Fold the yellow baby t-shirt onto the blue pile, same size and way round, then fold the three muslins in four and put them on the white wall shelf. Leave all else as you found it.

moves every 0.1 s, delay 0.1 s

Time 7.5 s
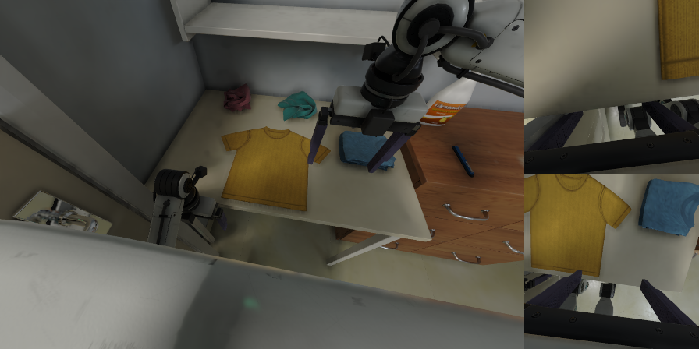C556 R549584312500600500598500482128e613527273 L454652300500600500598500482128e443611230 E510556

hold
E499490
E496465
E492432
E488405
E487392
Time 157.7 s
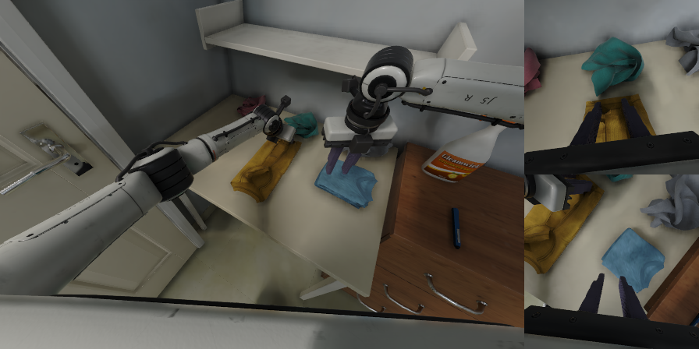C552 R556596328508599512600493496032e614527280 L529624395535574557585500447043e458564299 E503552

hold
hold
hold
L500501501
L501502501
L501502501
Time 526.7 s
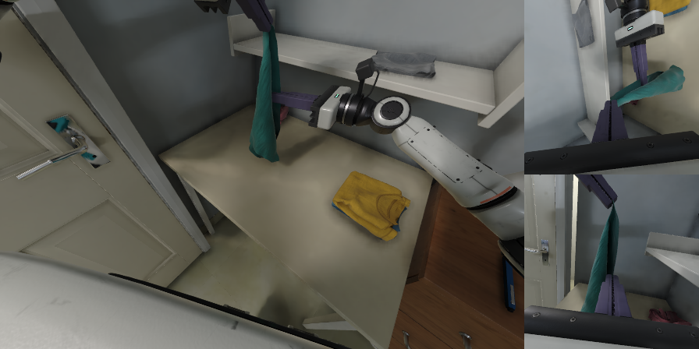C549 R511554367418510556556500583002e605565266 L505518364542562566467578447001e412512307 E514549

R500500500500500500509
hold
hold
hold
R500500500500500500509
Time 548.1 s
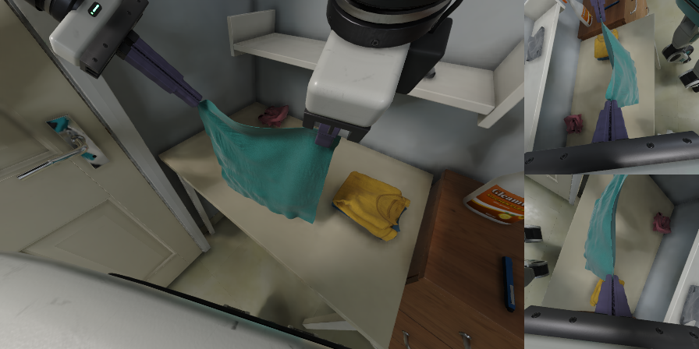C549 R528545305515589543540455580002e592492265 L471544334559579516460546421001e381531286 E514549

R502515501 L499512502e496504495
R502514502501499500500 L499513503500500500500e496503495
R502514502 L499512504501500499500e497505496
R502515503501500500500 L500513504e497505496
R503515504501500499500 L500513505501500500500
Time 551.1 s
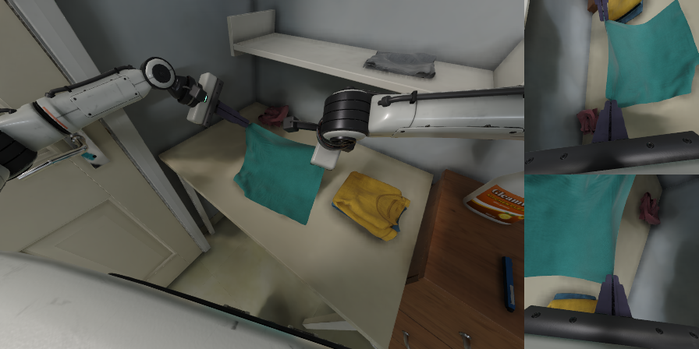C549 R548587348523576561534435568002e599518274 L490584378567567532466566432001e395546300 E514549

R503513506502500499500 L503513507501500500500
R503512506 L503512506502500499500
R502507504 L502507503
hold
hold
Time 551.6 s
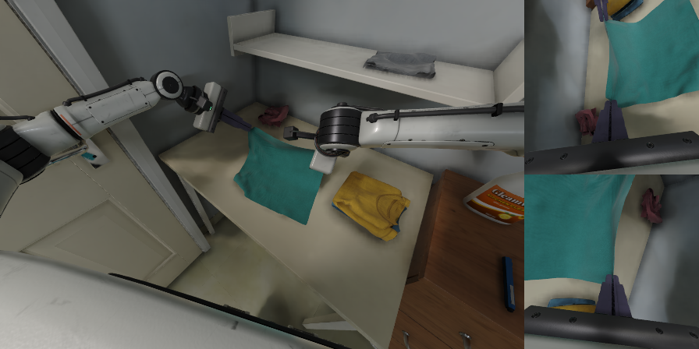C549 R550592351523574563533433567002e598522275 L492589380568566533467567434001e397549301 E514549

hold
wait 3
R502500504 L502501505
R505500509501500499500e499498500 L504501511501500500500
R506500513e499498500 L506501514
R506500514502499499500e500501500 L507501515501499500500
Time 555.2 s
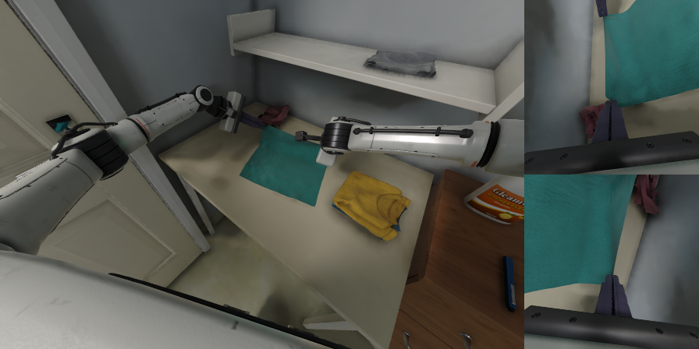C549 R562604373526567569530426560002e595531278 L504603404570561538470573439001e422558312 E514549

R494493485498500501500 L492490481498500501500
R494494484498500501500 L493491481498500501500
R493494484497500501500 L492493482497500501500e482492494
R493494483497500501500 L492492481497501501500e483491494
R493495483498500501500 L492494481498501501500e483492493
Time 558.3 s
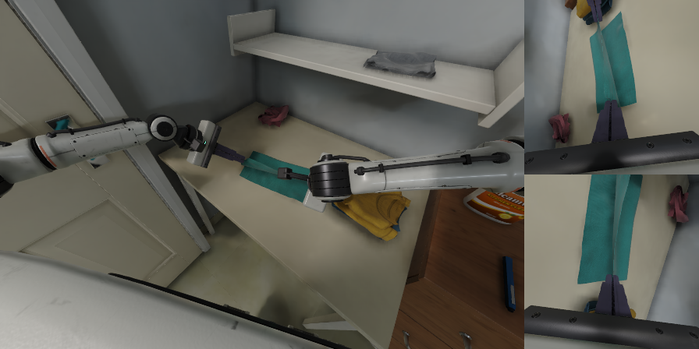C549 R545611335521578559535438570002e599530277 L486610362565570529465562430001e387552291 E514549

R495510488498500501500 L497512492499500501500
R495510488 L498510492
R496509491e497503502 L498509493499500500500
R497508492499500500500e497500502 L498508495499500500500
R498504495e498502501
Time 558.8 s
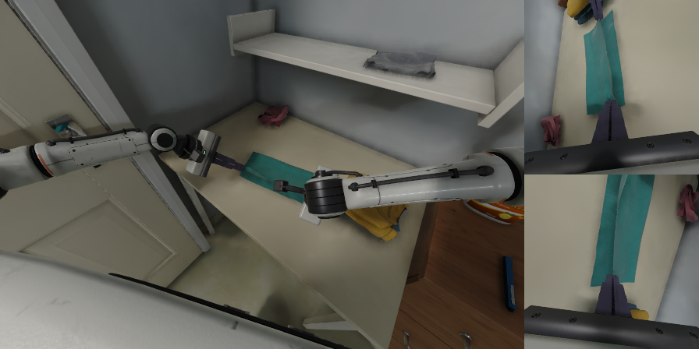C549 R543616329521579557536439571002e597534278 L484616357565571528464561429001e385553289 E514549

Re500502500
R500500500
hold
L500500500
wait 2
R499502498 L500501499
R498503496 L499502498
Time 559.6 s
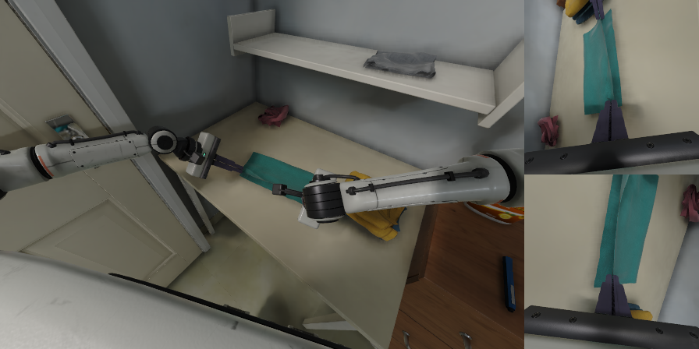C549 R543617328521580557536440571002e597534278 L484617357565571528464560429001e385553289 E514549

R498503495 L498503497
R498503495501499500500 L499503497
R498503495 L499503498501500500500
R498503495501500499500 L499503498
hold
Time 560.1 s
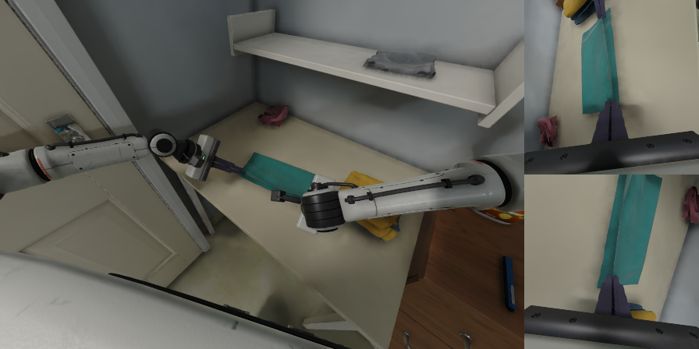C549 R541619325520579558536439571002e596535278 L484618355565571528464561429001e385553288 E514549

hold
hold
hold
R500499500499500500513 L499499500500499499514
R500497499 L499498500
R500497499 L499498499
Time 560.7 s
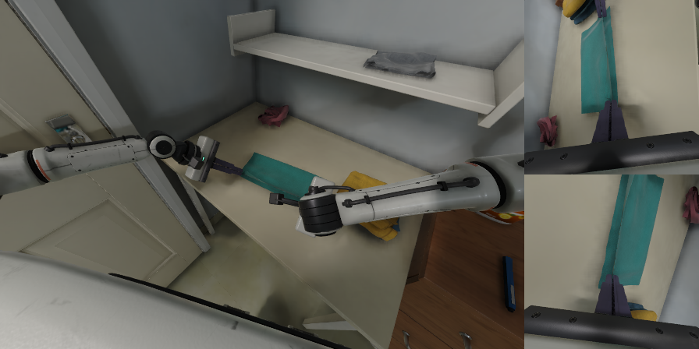C549 R541619324521579558535439571002e596536279 L483618355565570529465561429001e384553288 E514549

R500498499 L500498499
R499498499 L500498499
R499498498 L499498498
R498499497 L498499496
R498500495 L498500495
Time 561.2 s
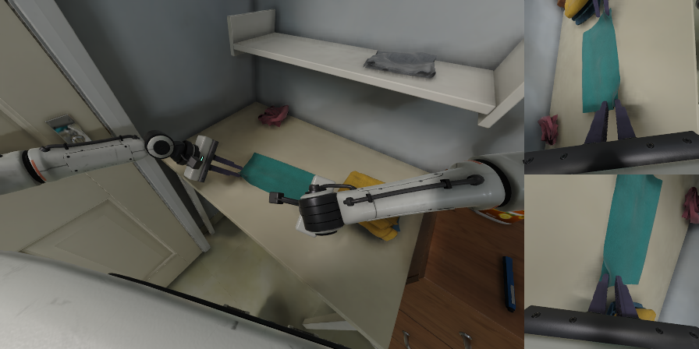C549 R541618324521579558535439571015e596535278 L483617355565570529466561429015e383552287 E514549

R496499493 L498499493
R495498491 L498498491
R495497489499500501500 L498497489499500500500
R495495489 L498495487498500501500
R495492490497501501500e497492501 L500492487497500502500
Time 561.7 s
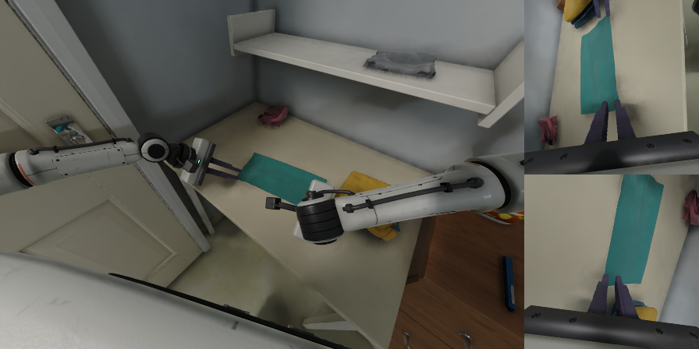C549 R539617319520579557535440571015e595535279 L482616350565570529466561429015e381551285 E514549

R495491491496500502500 L502490488497500501500
R497494495 L501494492498500501500
hold
hold
hold
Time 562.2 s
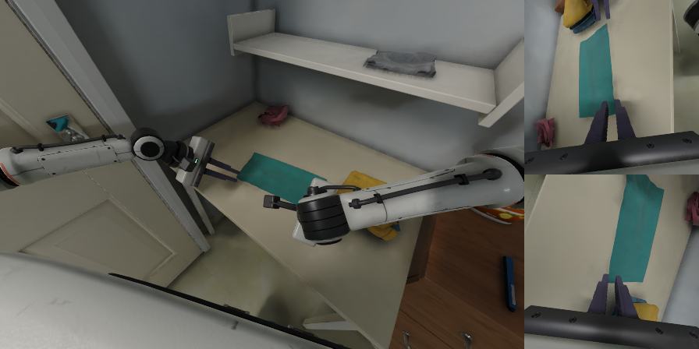C549 R537613316519582554537443574015e595532279 L482613345563573526464558426015e380549283 E514549

R501498503498497500500 L504497498499497501500
R503496506497493500503 L508495495498493502503
R503494508497492500500 L510495495498491502500
R502494507497491501505 L510495495498491503504
R503494508497491501500 L510494494498490503500
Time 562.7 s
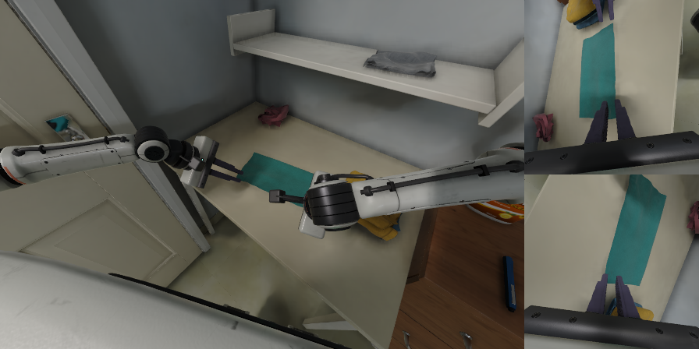C549 R538612318514584552530446578018e598530277 L485611344559575530470555422015e381549285 E514549

R503495508496490501500 L510494494498489503500
R503495509496490501500 L511494494497489503500
R503495510496490500504 L512495494497489503505
R504496509496489500500 L513496493497488503500
R504497509495488501503 L514496493497487504500e523503522
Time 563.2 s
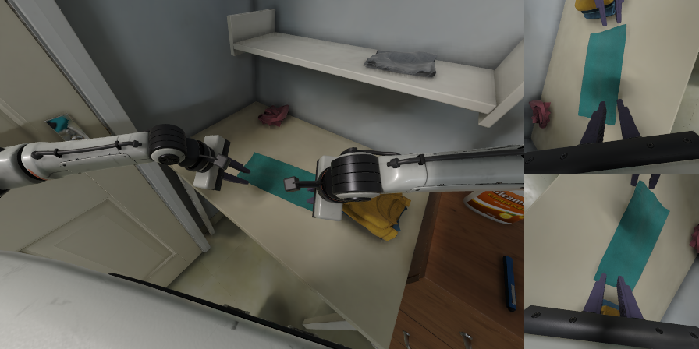C549 R539608323503588547513453587024e606526271 L491608340546580538485549414024e387551292 E514549

R504498510495487501500 L515497493497487504500
R504500511495487500503 L515499492496486503505
R505500512495487499500 L517499492495486502500
R505500513496486498503 L518498492494486502503
R505501513496486498500 L519499492493485502500
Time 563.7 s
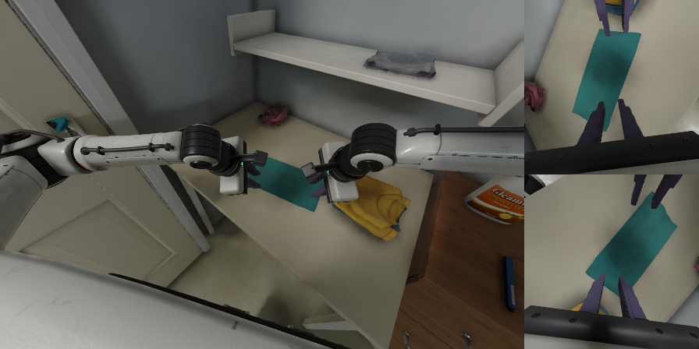C549 R542608329493592537490462592033e610525268 L500607335531585542506542410032e403555304 E514549

R505501513495486497503e496498503 L521499491493484502504
R506501512495485497500e494500505 L521500491493484502500
R505501512495485498503e494501505 L521500491493485502503
R506501511495485498500e493503506 L521500492494485502500
R507501511495485497503 L521500492494485501503
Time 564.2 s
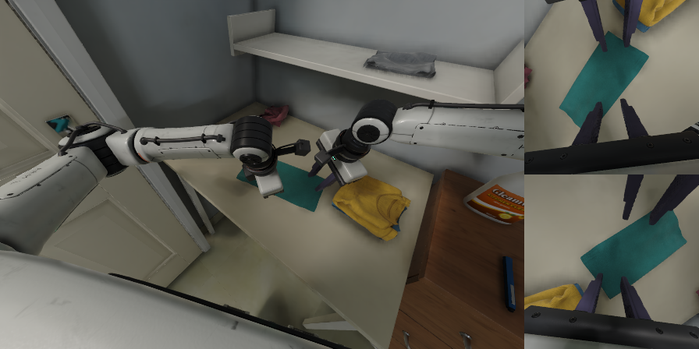C549 R545609336488596525463472589039e608525270 L512606331515592537532531410039e425557313 E514549

R506501509495486497500 L521500492493485501500
R506501508496487498500 L520500492493485501500
R507502507497487497500 L520501493495486500500
R507502506497487497500 L520502493495487498500e525496500
R506503506498488497500 L518504494495487497500e519491501
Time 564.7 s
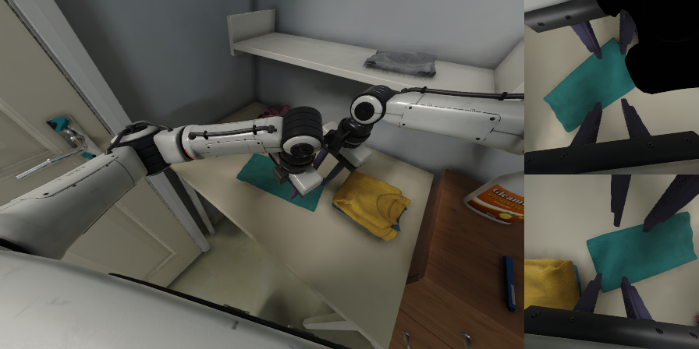C549 R549609341488598513439482577042e603528274 L523607326505596528556521420042e446558315 E514549

R506504505498489497500 L517505495496487497500e517494500
R506504504498490497500 L517506496496488498500e518503497
R505504504498490497500 L516506496496489498500e517505496
R505505503498491497500 L515507496496490498500
R505505503498491497500 L514507496496490498500
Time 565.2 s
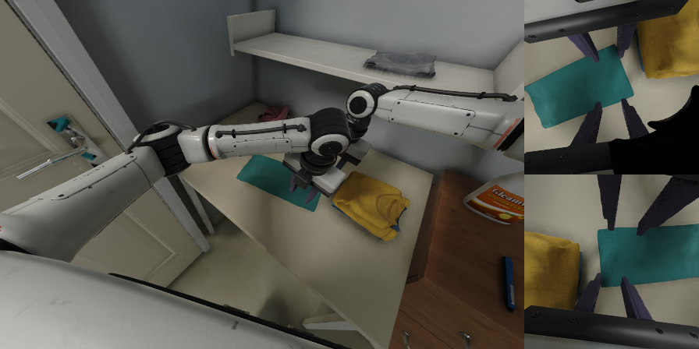C549 R552612343491599507425488565042e599531277 L532609324502598522573513433042e456557314 E514549

R505504503499492498500 L514507497497490498500
R504504502499492498500 L514506497497491498500
R505505502498492498500 L513506497497492498500
R504505501498493498500 L511506497498492498500
R502502501 L507504499499495499500
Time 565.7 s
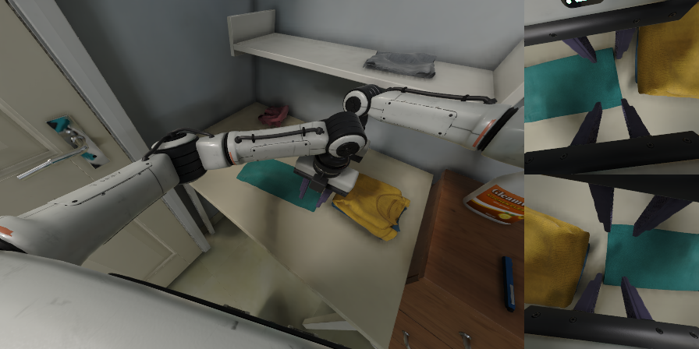C549 R555615345494600502414494551042e595533279 L540614322502599515586506449042e464560311 E514549

R501500500500499499500 L502501500
L500500500
R500500500
R500501501 L500502500
R501507501 L500509501
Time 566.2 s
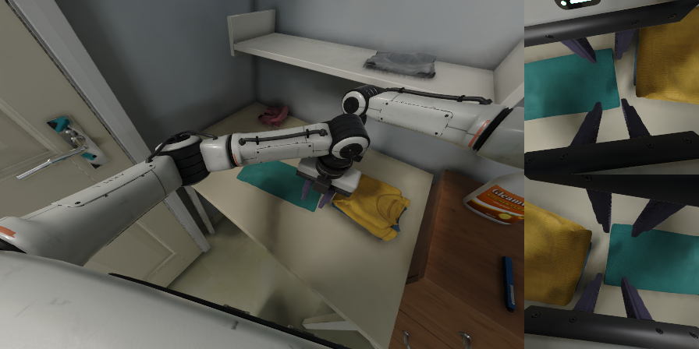C549 R555615345495600501413495549042e594534279 L541614322502599514587505451042e466560310 E514549

R500514501501500500500 L501515502
R500515501 L501515502500499499500
R500511500 L501511501
R500506500 L500506501
R500503500 L500503500
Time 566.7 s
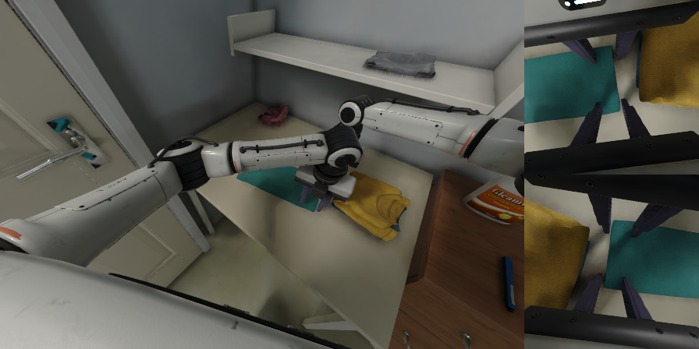C549 R555621345495600502413495549042e594537279 L542621322503599514587505452042e465563309 E514549

hold
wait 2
R500501500 L500501500
R500503500
R500504500 L500502500
R499504500
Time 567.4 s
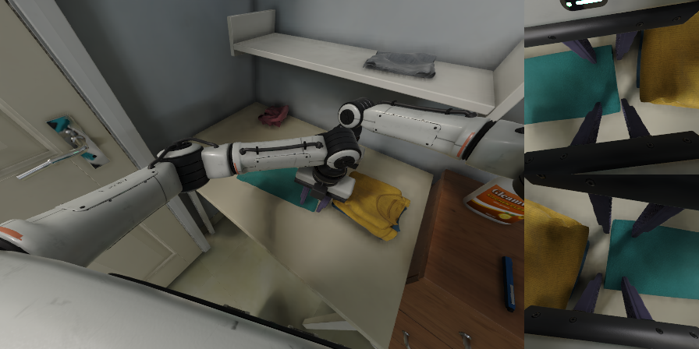C549 R555622345495600502413495549042e594538280 L542622322503599515587504452042e465564309 E514549

R499504500500500500495 L500502501500500500495
R499505500
L500502501
L500503501
R498504501
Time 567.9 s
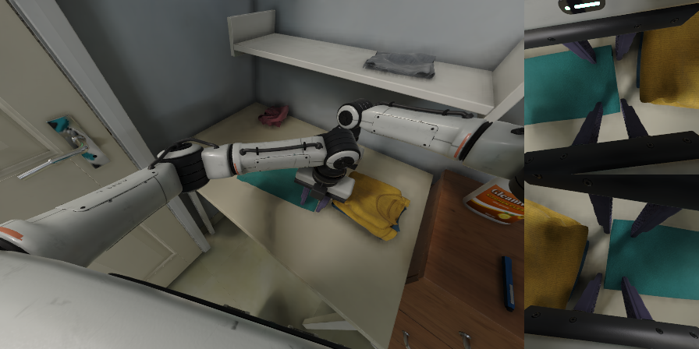C549 R555622345497600502413496549039e593538280 L542622323503599515587504451037e465564310 E514549

hold
L500503501
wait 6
L500504501
L500503501
hold
R497505501
hold
R497504501
hold
L500504501
hold
L500503501
hold
hold
hold
hold
hold
R497505501
hold
R497504501
hold
L500504501
hold
L500503501
R497505501
hold
hold
R497504501
hold
L500504501
hold
L500503501
R497505501
hold
hold
R497504501
L500504501
hold
L500503501
R497505501500499502495 L500503501500500501492
hold
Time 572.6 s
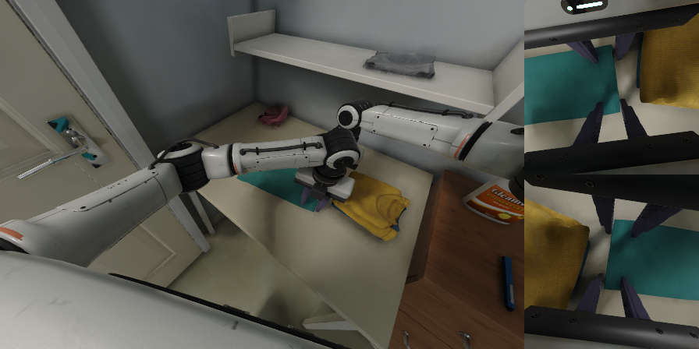C549 R556622345497600502413496549037e593538280 L542622323503599514587504451037e465564310 E514549

hold
R498504501
R496504502501499502497 L499504501500500500503
hold
R497504501500500502494 L499503501500500500496
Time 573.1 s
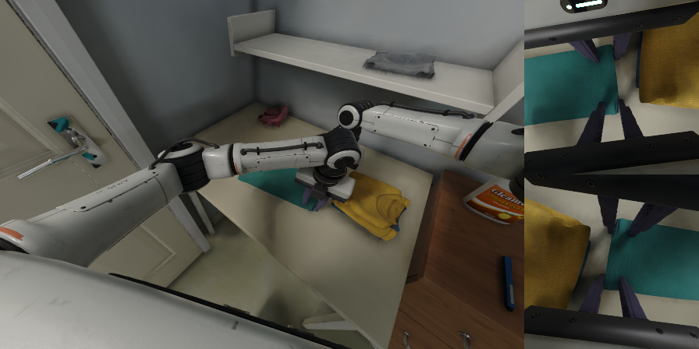C549 R556622345496600502413496549031e593538280 L542622323503599514587504451029e465564309 E514549

hold
R500501501500500500500 L500501501
L501501500
hold
hold
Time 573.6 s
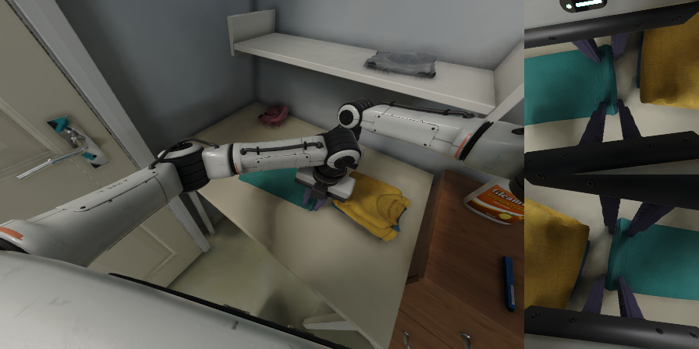C549 R556622345496600502413496549025e593538280 L542622322503599514587504451025e465564309 E514549

R500501500500500500503
L500501500500500500497
R500502500 L500501500500500500509
R500503500500500500493 L501502500500500499497
R500505500 L501503500
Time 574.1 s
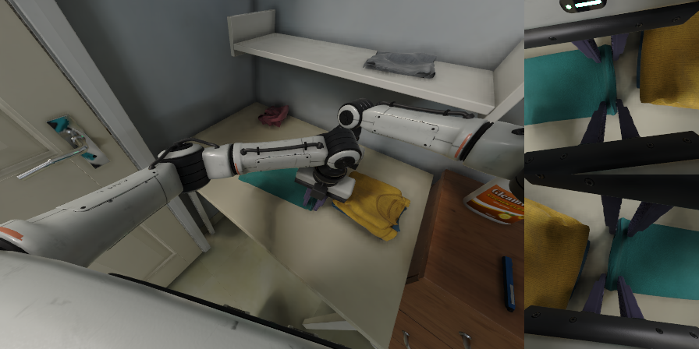C549 R555622345496600502413496549028e593538280 L542622322503599515587505451022e465564309 E514549

R501505500500500500490
R501506500499500500490 L500504501
R501506499499500500503
R501505499
R501505499500500500497 L500503500499500500495
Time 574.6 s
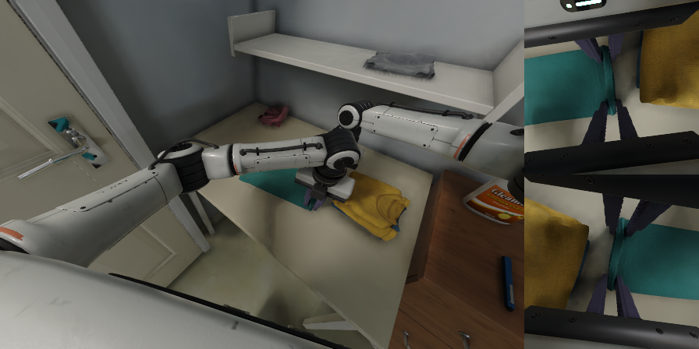C549 R555622346496600502413495549019e593538280 L542622323504599515587504451019e465564309 E514549

hold
R501506499499500500500 L501504500
R501506499499500500494
R500505500
L500503500
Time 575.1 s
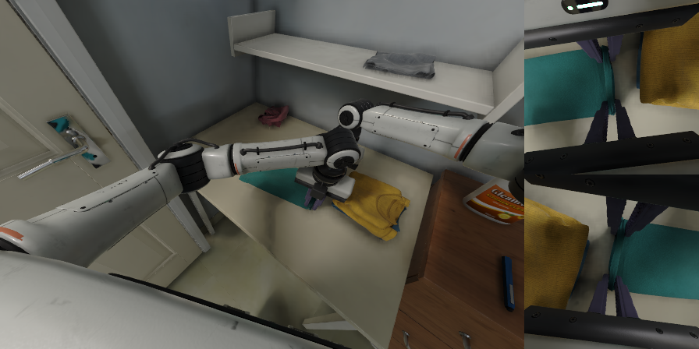C549 R555622346496600502413495549015e594538280 L542622323503599514587504451015e465564309 E514549

R501506499499500500496 L500503500500500500495
hold
R502505499
hold
R502505499499500499495 L501504500499500500494
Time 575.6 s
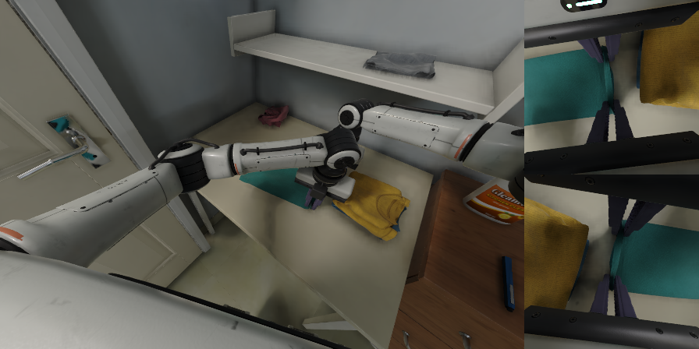C549 R555622346495600502413495549011e594539280 L542622323503599515587504451011e465564309 E514549

R502506499499500499495 L501504500499500500494
L500503500
hold
R502505499
R502505499500500499490 L500504500
hold
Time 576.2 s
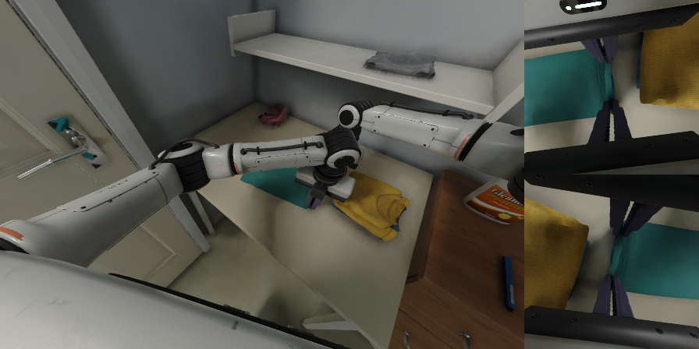C549 R555622345496600502413495549004e593539280 L542622323503599514587504451008e465564309 E514549

L500504499500500500500
hold
hold
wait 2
R501501500499500500500 L500501499
R501497501 L501497499499500501500
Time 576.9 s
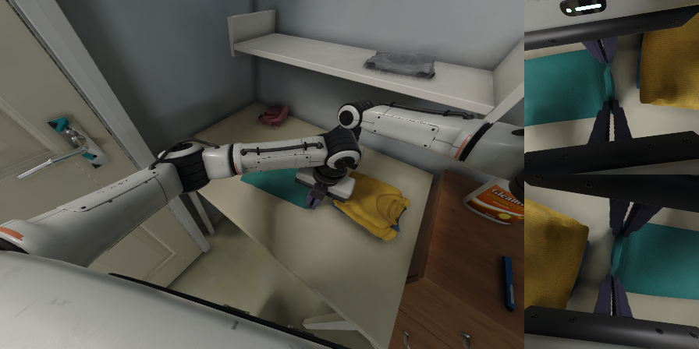C549 R555622345496600502413495549004e594538280 L542622323503599515587504451008e465564309 E514549

R499492502500500501500 L499492499500500502500
R497488502501500502500 L497488500501500502500
R495486501501500502500 L495486501501500502500
R494485501501500502500 L494485501501500502500
R494485501502500503500 L493485501501500503500
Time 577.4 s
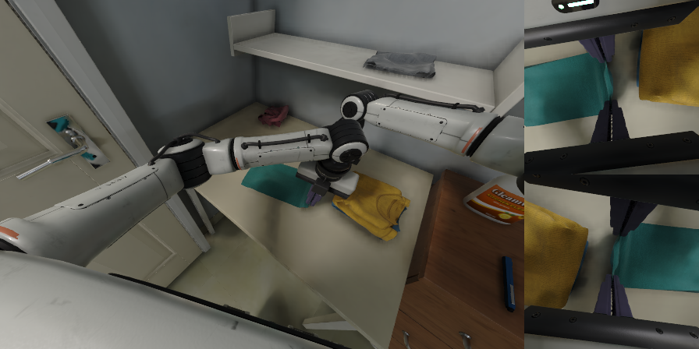C549 R553617346493600502413493549003e594537279 L540616323500599516587508451003e466562310 E514549

R494485501502500503500 L494486501501500503500
R494486501501500503500 L495486500502500503500e501488503
R495488501500500503500 L494488500502500503500e501486504
R496490501501500503500 L495490501501500503500e500488503
R497491501 L496491501e500488503
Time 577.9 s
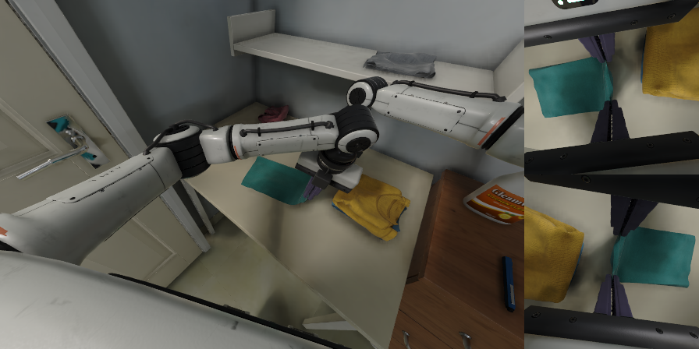C549 R550609346487599505413486548003e596534278 L537609323495598519586514452003e467556311 E514549

R498495501 L498495500500500501500
hold
hold
R501500500
hold
hold
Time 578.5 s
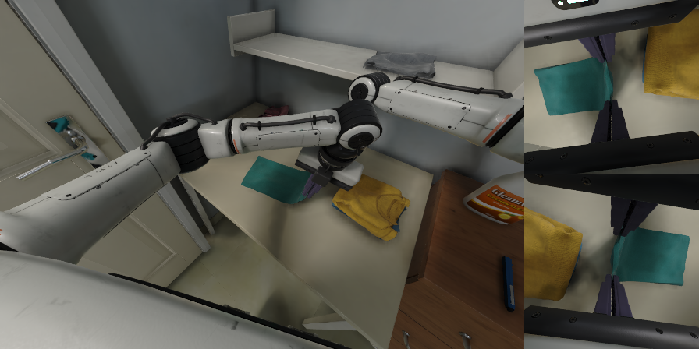C549 R550607346486599505414485548003e597533278 L536607323493598519586515452003e467553312 E514549

R494496496501503500500 L493496497501503500500e490494504
R488492493502506500500 L485492495502506499500e481487508
R487489492503507500500 L482490495502506499500e477482509
R488488493502507500500 L483489497502506499500e478480508
R489486495501508500500e499488499 L484487498502507500500e479484506
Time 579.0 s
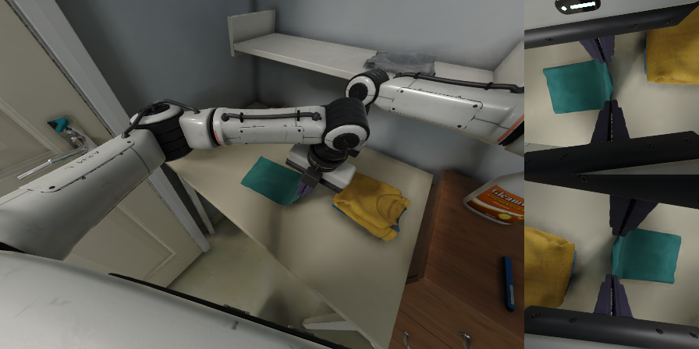C549 R545603343487599510418484555003e598530277 L530603322497597523582516445003e460548315 E514549

R489484496501508501500e498487500 L483485499501508501500
R489482497501508501500e499488499 L483482502501509501500e482484504
R490481498501509502500e499489499 L483481503501509501500e480477504
R491479499501510502500e500495499 L484479505502510502500e482478502
R492477500502511503500e501489497 L485477508503511503500
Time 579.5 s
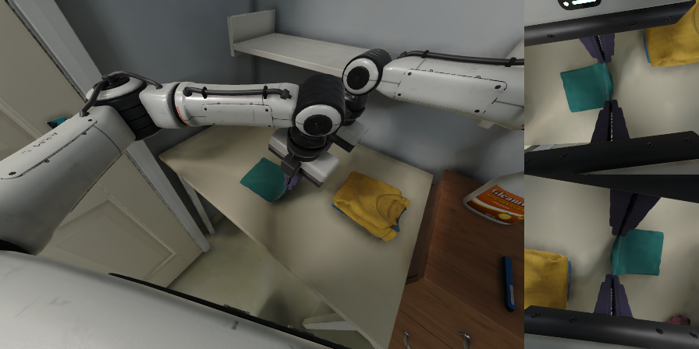C549 R539594341487598514429481567003e598524276 L521594322500596527572519433003e448538317 E514549

R493477501503512503500e501483495 L486476510503511504500
R493475502503512503500e501484495 L486474511503512504500e486478498
R493474502503513504500 L486474511503513504500e484473497
R494473502504513504500 L486473511504513505500e486475496
R497473502505513504500 L488473511505513505500
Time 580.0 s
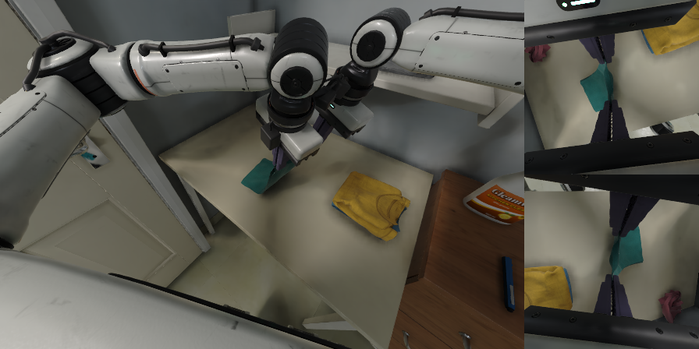C549 R535581342485596522446473580003e598516274 L514581327501595532555526421003e440526317 E514549

R499473501506513504500 L490473512506513504500
R500474501507513504500 L492474513507513503500
R500474502508513504500 L493474514508513503500
R501474502508513504500 L494475514508512504500
R501475502507513503500e502484491 L496475514508512504500
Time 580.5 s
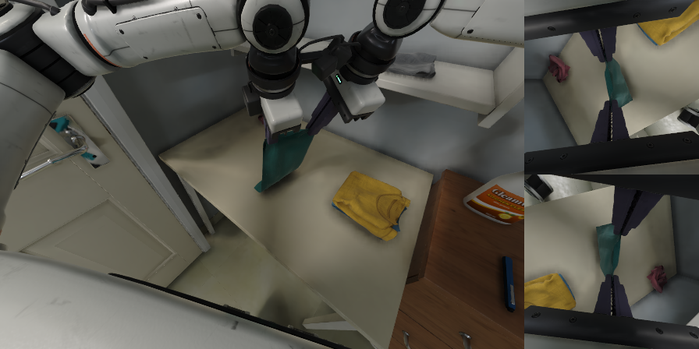C549 R534564343486590540472457586003e602509269 L509564335504589544528541414003e433518315 E514549

R502476502507512503500e500483491 L499476513508512503500
R502478502507512503500 L501477512508512503500
R503478502508511502500 L503478510509511502500
R504478502509510501500 L505478509509509501500
R504480502509509500500 L506480509509509500500
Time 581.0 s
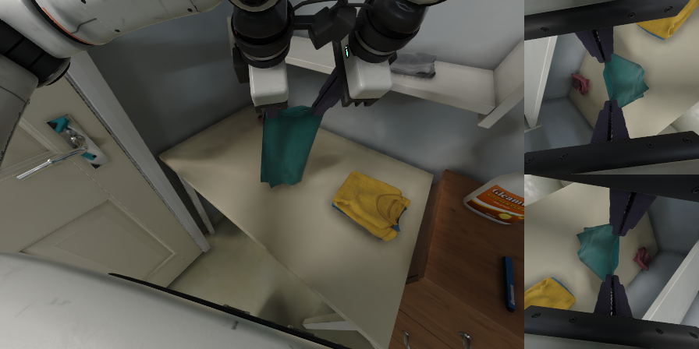C549 R535551344492583556494444583003e602501264 L509551342511582556507556417003e429513313 E514549

R505481502509509500500 L507481509509509500500
R506483502508509500500 L507482509509508500500
R507484501508508500500 L507483509508507500500
R507484501508507500500 L507485509508507500500
R508485501507507500500 L507485509508507500500
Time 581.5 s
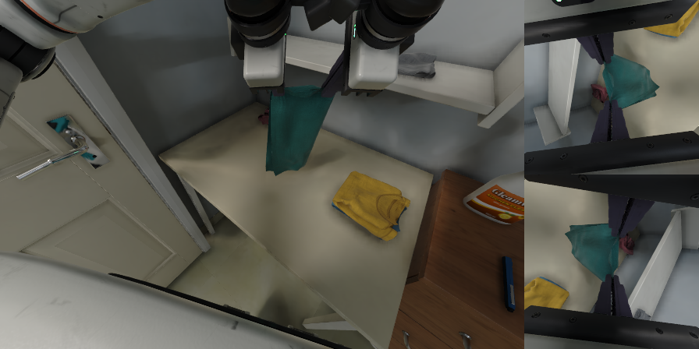C549 R538542345501573568506432573003e602496261 L512542346520573566495568427003e427511311 E514549

R507486501506507500500e497490494 L507486508507507500500
R507487501507507500500 L506487508506506500500
R507487501507506500500 L507487508506506500500
R507489500506505500500 L507488507506506500500
R505493500503504500500 L504493504
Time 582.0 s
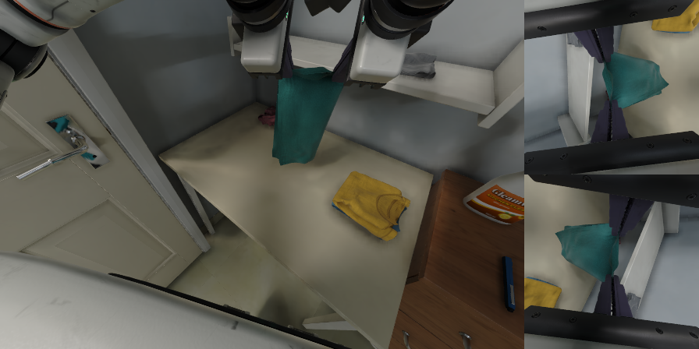C549 R542534345510564577514423562003e601492258 L516534351529564571486577437003e425510311 E514549

hold
L499500501501500500500
hold
hold
hold
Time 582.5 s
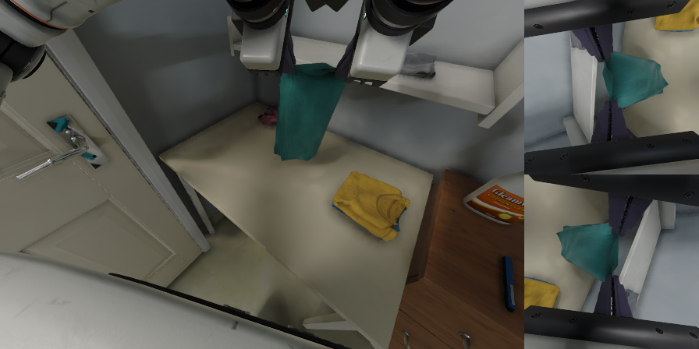C549 R543533345513562578516421560003e601491257 L517533352531561573484579440003e424511311 E514549

L500500500
hold
R501500500
hold
hold
hold
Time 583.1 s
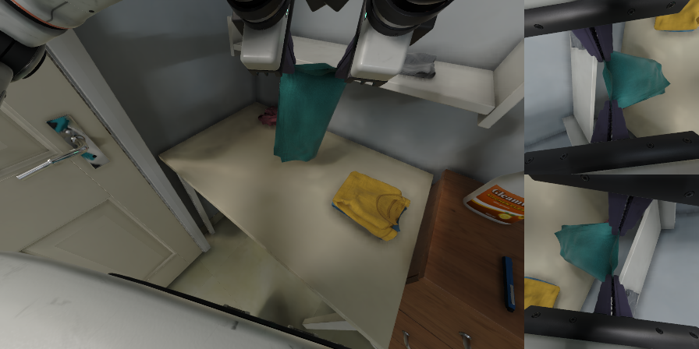C549 R543533345513562578516421560003e601491257 L517533352531561573484579440003e424511311 E514549

hold
hold
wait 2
R500496500e500495499 L499496500e499499501
R500488500e500488499 L499489500e499492501
R500481500e500482499 L500481500e500483500
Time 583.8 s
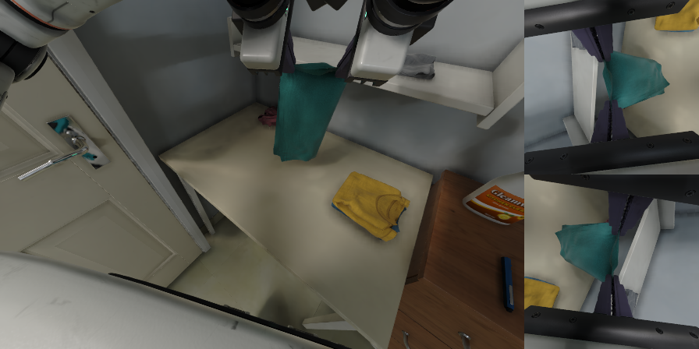C549 R543532345513562578516421560003e601491257 L517532352531561573484579440003e424512311 E514549

R500476499e500480499 L500476500e500479499
R501478499e501481499 L500478500e500480500
R501480500e501481500 L500481500e499481500
R500481501e500480500 L500482500e499481500
R500481500e500480500 L499481500e499481500
